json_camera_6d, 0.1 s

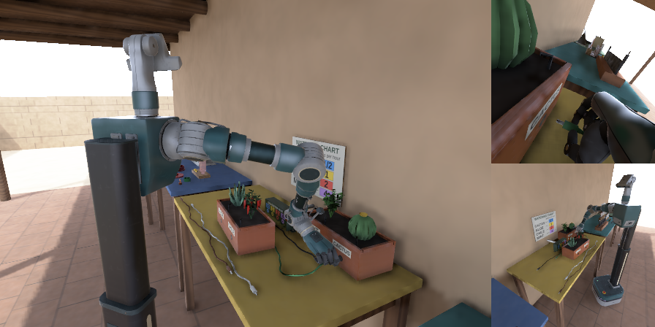R 318 377 984, 36 93 12, 36 -2 -93, 1, tips 17 35 105, 19 57 108, 6 45 62, -10 43 56, -22 42 51. Base. Camera 626, -1 -97 -23
{"arm": {"position": [0.318, 0.377, 0.984], "rotation": [0.863, -0.373, 0.339, 0.358, -0.020, -0.933], "gripper": 0.001, "thumb": [0.017, 0.035, 0.105], "index": [0.019, 0.057, 0.108], "middle": [0.006, 0.045, 0.062], "ring": [-0.010, 0.043, 0.056], "little": [-0.022, 0.042, 0.051]}, "base": [0.000, 0.000, 0.000]}

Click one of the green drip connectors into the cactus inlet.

{"arm": {"position": [0.324, 0.376, 0.996], "rotation": [0.871, -0.350, 0.346, 0.364, -0.015, -0.931], "gripper": 0.000, "thumb": [0.019, 0.049, 0.098], "index": [0.022, 0.041, 0.097], "middle": [0.006, 0.044, 0.063], "ring": [-0.010, 0.044, 0.055], "little": [-0.021, 0.041, 0.051]}, "base": [0.000, 0.000, 0.000]}
